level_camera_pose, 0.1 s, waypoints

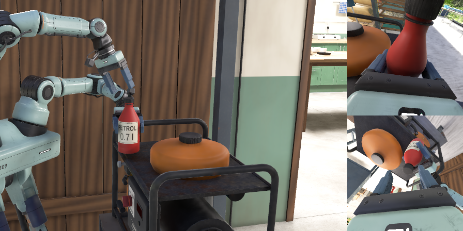R -174 290 1604, 41 91 8, -83 33 45, 69. L -146 444 1614, 19 28 -94, -98 0 -20, 82. Camera 1405, 1 23 97, 100 -3 0
R457573651541591508417533545069 L463611654519528406402500480082

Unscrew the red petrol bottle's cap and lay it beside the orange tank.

R456573651541591508417534545069 L458611649512528405401500488071
